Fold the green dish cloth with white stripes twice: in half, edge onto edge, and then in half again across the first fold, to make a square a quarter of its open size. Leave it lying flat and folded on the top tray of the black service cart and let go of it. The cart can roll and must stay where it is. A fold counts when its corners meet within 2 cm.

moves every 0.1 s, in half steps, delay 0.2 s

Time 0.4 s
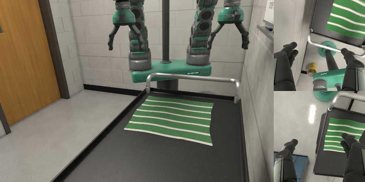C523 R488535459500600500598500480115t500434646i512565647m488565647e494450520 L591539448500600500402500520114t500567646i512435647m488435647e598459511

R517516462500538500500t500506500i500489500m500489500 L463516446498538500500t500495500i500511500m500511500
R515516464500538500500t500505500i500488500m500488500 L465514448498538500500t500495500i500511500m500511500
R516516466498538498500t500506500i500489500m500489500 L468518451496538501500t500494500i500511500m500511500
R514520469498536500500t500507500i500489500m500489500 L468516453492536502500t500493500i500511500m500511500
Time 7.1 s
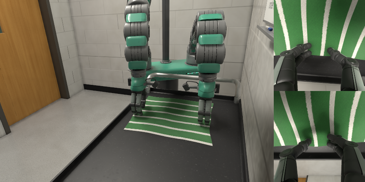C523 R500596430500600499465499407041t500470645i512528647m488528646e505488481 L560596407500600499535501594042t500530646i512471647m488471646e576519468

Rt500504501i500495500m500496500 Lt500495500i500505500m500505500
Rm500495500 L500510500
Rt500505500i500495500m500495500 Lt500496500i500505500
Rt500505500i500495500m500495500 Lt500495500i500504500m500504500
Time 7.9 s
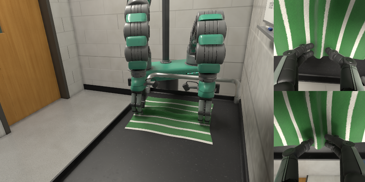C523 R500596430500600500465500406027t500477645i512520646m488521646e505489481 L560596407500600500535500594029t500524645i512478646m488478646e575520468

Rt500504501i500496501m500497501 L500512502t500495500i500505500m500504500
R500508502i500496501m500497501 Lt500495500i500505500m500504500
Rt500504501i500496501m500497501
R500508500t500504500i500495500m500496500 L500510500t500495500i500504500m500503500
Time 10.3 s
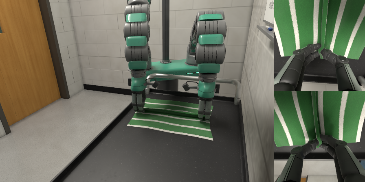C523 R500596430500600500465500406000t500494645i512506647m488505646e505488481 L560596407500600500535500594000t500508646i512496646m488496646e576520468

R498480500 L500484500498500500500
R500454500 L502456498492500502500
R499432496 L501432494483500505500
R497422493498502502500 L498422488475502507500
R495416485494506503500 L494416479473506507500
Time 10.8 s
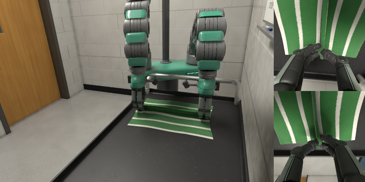C523 R500591430500600500465500406000t500493645i512506647m488505646e505486482 L559592407499600497535503594000t500508645i512496647m488496646e576516470

R495412476489508506500 L491414463471510510500
R492420469480510510500 L486418448469512510500
R491434463474512513500 L482434436468512512500
R489450455470512516500 L480450429466512515500
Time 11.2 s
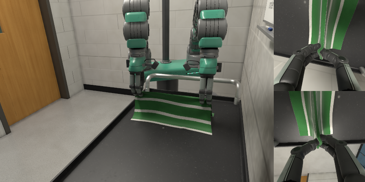C523 R499573426497600495461495408000t500493645i512506647m488505646e506477487 L558574402493597479538522590000t500508645i512496647m488496646e579499478

R488464451470512516500 L481464424466512515500
R488476451469510516500 L480476427466512513500
R488486449467508517500 L478486429468510512500
R490494457469504516500 L485494444474508513500
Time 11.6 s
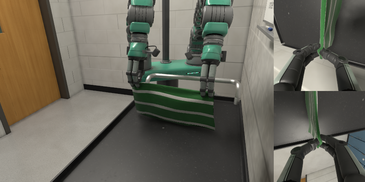C523 R497562417486596476455472415000t500494645i512506647m488505646e512473493 L553562387481589458542546578000t500507645i512496647m488496646e581498478

R492498471474502513500 L491498463482504512500
R495498485482500510500 L496498478489502508500
hold
R498504500498500500500 L502502498498500500500
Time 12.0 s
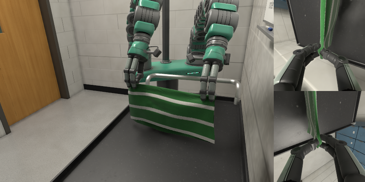C523 R495559407474587457456450425000t500494645i512506647m488505646e520475496 L549560375471578445541562567000t500507645i512496647m488496646e584501475

hold
hold
hold
hold
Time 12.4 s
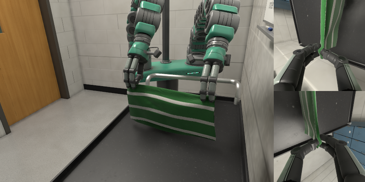C523 R494559406473585454457447427000t500494645i512506647m488505646e521476497 L549560374470577443541564565000t500507645i512496647m488496646e584502475

hold
hold
hold
hold
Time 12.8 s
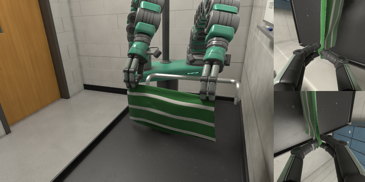C523 R494559406473584454457446427000t500494645i512506647m488505646e521476497 L549560374470577443541564565000t500507645i512496647m488496646e584502475

hold
hold
hold
hold
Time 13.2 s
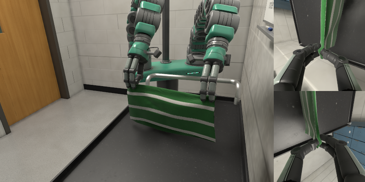C523 R494559406473584454457446427000t500494645i512506647m488505646e521476497 L549560374470577443541564565000t500507645i512496647m488496646e584502475

hold
R512518518496500503500 L511520516500500502500
R523536536491500506500 L523534534
R533536555485500509500 L535538552501500504500
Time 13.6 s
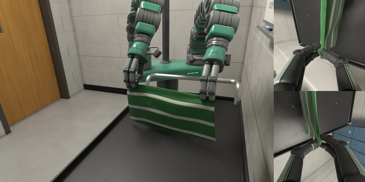C523 R494560407473584454457446427000t500494645i512506647m488505646e521476497 L549560374470577443541564565000t500507645i512496647m488496646e584502475

R540532568483502509500 L539530566501500504500
R544532577487502507500 L545532575
R545532583 L548530580
R544540581500500502500 L546542579502500500500
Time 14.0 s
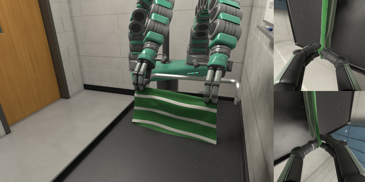C523 R502567419468577445460437434000t500494645i512506647m488505646e535480507 L557567386468575443538566565000t500507645i512496647m488496646e590494483

R545554573 L547554574
R537568564 L539566564
R530574551 L530574551
R521568537 L521570537
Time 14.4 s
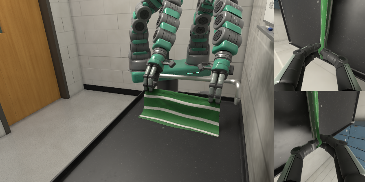C523 R511577435467576444461435435000t500494645i512506647m488505646e548484521 L566577403468575443538566565000t500507645i512496647m488496646e600489493

R514554522 L516554519
R506532511 L506534511
hold
hold
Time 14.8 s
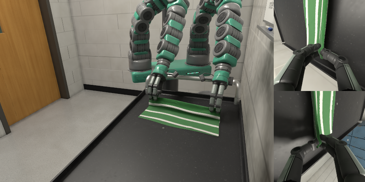C523 R515590442467576444461435435000t500494645i512506647m488505646e556493523 L570591410468576443538565565000t500507645i512496647m488496646e607495494

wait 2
Rt500516490i500487493m500489494 Lt500483490i500513493m500511494
Rt500498497i500503498m500505499 Lt500501497i500495498m500494499
Rt500481501i500518500m500519501 Lt500518500i500479500m500479501
Rt500477501i500520500m500524501 Lt500523501m500477501
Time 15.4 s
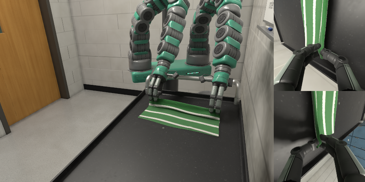C523 R516591442467576444461435434000t500493645i512506646m488505646e556493523 L570591410468576444538565566000t500507645i512496646m488496646e608496494

Rt500478502i500521501m500522501 Lt500522501i500478501m500478501
Rt500489500i500511500m500511500 Lt500511500i500488500m500489500
Rt500497500 Lt500503500i500494500
Ri500501500 Lm500499500
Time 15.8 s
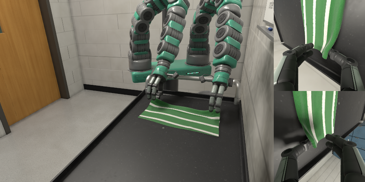C523 R515591442467576444461435434038t500471645i512526646m488527646e556493523 L570591410468576444538565566038t500529645i512474646m488473647e608496494

R500500500
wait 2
L500500502
R506492509500504498500 L506492511502504498500
R514482522501510494500 L514482522501512496500
R517476523502520489500 L515476524502520491500
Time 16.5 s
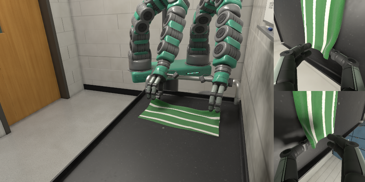C523 R515591442467576444461435434042t500470645i512529646m488529646e556493523 L570591410468576444539565566042t500530645i512471646m488471647e608496494

R515478515504528487500 L510476520504528487500
R511482504505532485500 L505478515505534483500
R508482498507534482500 L498480513505534483500
R508482490505534483500 L494480509505534483500
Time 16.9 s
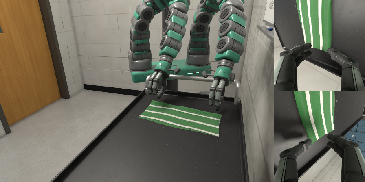C523 R519586446465579450448439440042t500470645i512529646m488529646e559490528 L573587414465579449551561560042t500530645i512471646m488471647e611492497

R505484485505534483500 L489480508505534483500
R508484476505534483500 L487484509505534483500
R507486472507534482500 L483486509505534485500
R508488466505534483500 L479486508505534485500
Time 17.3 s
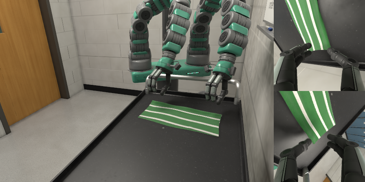C523 R520582445465585461428449454042t500470645i512529646m488529646e558489524 L572583417465585461572551546042t500530645i512471646m488471647e609488495

R508490460505534483500 L473490509507534482500
R508492456505534483500 L471492508505534483500
R509492451504532481500 L469494510505534483500
R510494447502532481500 L466496513505534483500
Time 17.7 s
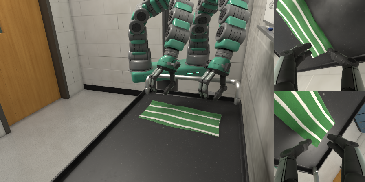C523 R522580438467591474412460473042t500470645i512529646m488529646e552489513 L568580420467591473588540528042t500530645i512471646m488471647e602487493

R510498445505534483500 L463494511505532483500
R509500443505534483500 L462498514505534483500
R509504441504532481500 L464504513505534483500
R511504443502532481500 L464506513505534485500
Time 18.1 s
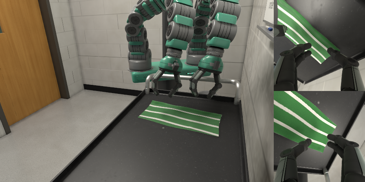C523 R525579428473595485404472495042t500470645i512529646m488529646e540489498 L561579422474595483596527505042t500530645i512471646m488471647e592487490

R510506447502532481500e441524426 L464508513505532485500
R512510449503532483500e451528428 L466510515505532483500
R511516451505534483500e456538431 L466510513505534483500
R508520458505534483500e458542439 L470516512505534483500
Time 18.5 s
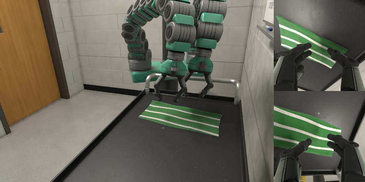C523 R527579416483598493403484518042t500470645i512529646m488529646e525494481 L553580425483598492597516482042t500530645i512471646m488471647e582489488

R507520462503534483500 L476522511505532483500
R506524470503528485500 L480524510505528485500
R504526481502520487500 L487524505504522489500
R502522491501512494500 L492520502501514494500
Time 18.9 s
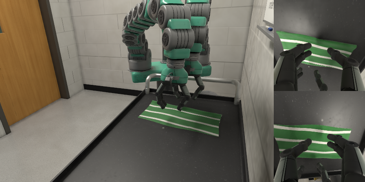C523 R529583407494600499409495542042t500470645i512529646m488529646e516503467 L547583428494600498591504458042t500530645i512471646m488471647e570493486

R502508498500506498500
hold
hold
R502502500 L502504500
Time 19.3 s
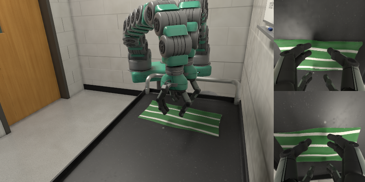C523 R530587404500600501414499551042t500470645i512529646m488529646e514507463 L545587429500600500586500449042t500530645i512471646m488471647e566497486

R512518500504496497500 L506518497499496504500
R523534502507492497500 L511532494495492507500
R518538500 L509536494
R508532498 L504532497
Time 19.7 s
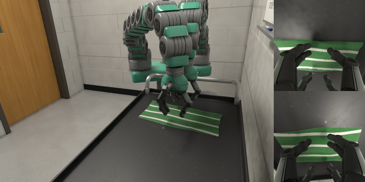C523 R531588404501600502414500550042t500470645i512529646m488529646e514508463 L546589429499600499586501450042t500530645i512471646m488471647e567497485

R502524498 L500526500
R500516500500498500500 L500518502
R500508500
R500506500
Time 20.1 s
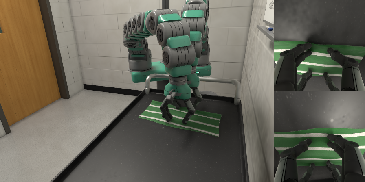C523 R534595404501600504412499548042t500470645i512529646m488529646e515513461 L547596428497600497588502452042t500530645i512471646m488471647e568500484

hold
Ri500501501
Rt500502500i500499501m500498500 Lt500498500i500502500m500503500
Rt500504500i500496500m500496500 L500508500t500496500i500504500m500505500
hold
R500508502t500504500i500496500m500496500 L500508502t500496500i500504500m500505500
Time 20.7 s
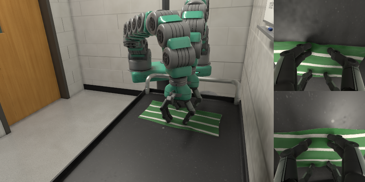C523 R534596404501600504412499548041t500471645i512529646m488529646e515514461 L547596428497600497588501452041t500530645i512471646m488471646e568500484

Rt500504500i500496500m500496500 Lt500496500i500504500m500505500
R498506502i500497501m500496501 Li500504500m500505500
Rt500504501i500497501m500496501 L500510502t500496501i500504501m500505500
Rt500504501i500497501m500495500 Li500504501m500505500
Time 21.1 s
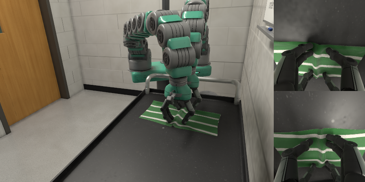C523 R534596404501600504412499548032t500475645i512525646m488524646e515514461 L547596428497600497588501452032t500526645i512476646m488477647e568500484

R500508500t500504501i500496501m500494500 Lt500497501i500504501m500505500
Rt500505500i500496500m500494499 Lt500496500i500504500m500505500
Rt500505500i500496500m500494500 Lt500495500i500505500m500505500
Rt500505500i500496500m500495500 L500510502i500504500m500505500
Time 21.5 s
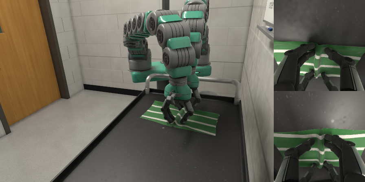C523 R534596404501600504412499548023t500480645i512521646m488519647e515514461 L547596428497600497588501452023t500522645i512480646m488482647e568500484

Rt500504500m500495500 Lt500496500i500504500m500505500
Rt500504501i500497501m500495500 Lt500497501i500504501m500505500
Rt500504501i500497501m500495500 Lt500497501m500505500
Rt500504501i500497501m500495500 Lt500497501i500503501m500505500
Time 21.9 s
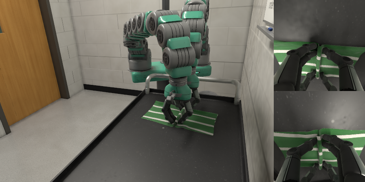C523 R534596404501600504412499548012t500486645i512516646m488513647e515514461 L547596428497600497588501452012t500516645i512486646m488488647e568500484

Rt500505500i500496501m500495500 Lt500496501i500504501m500505500
Rt500505500i500496501m500494500 Lt500496501i500504501m500505500
R498508502t500501500i500496500m500494499 Lt500496500i500504500m500506499
R500508502i500495500m500497499 Lt500501500i500505500m500507499
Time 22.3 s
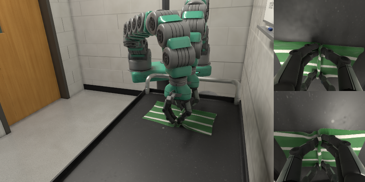C523 R534596404501600504412499548003t500491646i512512646m488509647e515514461 L547596428497600497588501452003t500512645i512490646m488493647e568500484

R500508502i500494500 Li500506500
Rm500498499 Lm500502499
Ri500497500 Lt500499500i500501500m500503499
Rt500510496i500494497m500491496 L502510502t500490496i500506497m500509496
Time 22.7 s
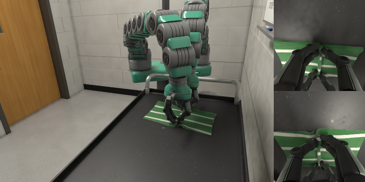C523 R533595404501600504412499548001t500490646i512508647m488508648e515513461 L546596428497600497588502452000t500513646i512495647m488496648e568500484

Rt500518491i500487494m500484493 Lt500481491i500512493m500516492
Rt500524486i500482490m500479489 Lt500476487i500518490m500520489
Ri500483491m500480490 Li500517491
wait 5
R498482500 L503484504
R500454498500502500500 L504456501500500500500
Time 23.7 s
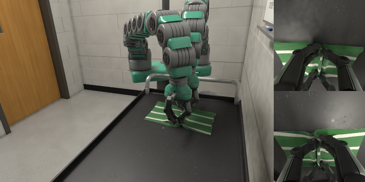C523 R534596404501600504412499547000t500492645i512506646m488507647e515514461 L547596428497600497588501452000t500511645i512496646m488497647e568500484

R503426493496502499500e506456509 L508426498496500499500
R508410490493504497500e509440515 L513410493493502497500
R513404485488506492500 L519404484490504492500
R520406478485506485500 L530408478487506484500
